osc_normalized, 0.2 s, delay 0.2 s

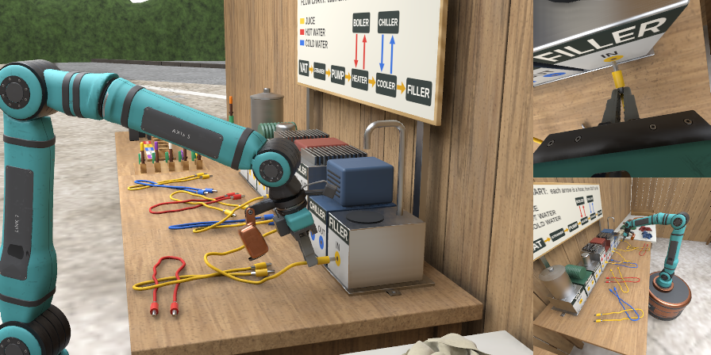R 642 -320 59, 32 -3 -95, -10 -99 0, 8. Base. Camera 173 -1426 536, 31 92 -24, 95 -32 -1

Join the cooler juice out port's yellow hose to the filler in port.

[0.010, -0.003, 0.002, 0.000, 0.000, 0.000, 1.00, 0.000, 0.000, 0.000]
